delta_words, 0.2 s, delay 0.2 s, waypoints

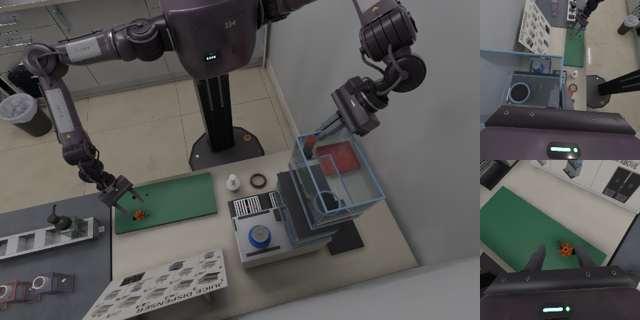R -428 973 319, 45 82 -34, -61 1 -79, 58. L 183 542 356, -60 79 -15, -24 0 97, 3. Base. Camera 1068, -2 88 47, 100 2 0

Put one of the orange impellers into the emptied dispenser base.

R left 22 down 12 near 4 tipaway 0 L right 1 up 2 tipnear 1 close 3 B500501500
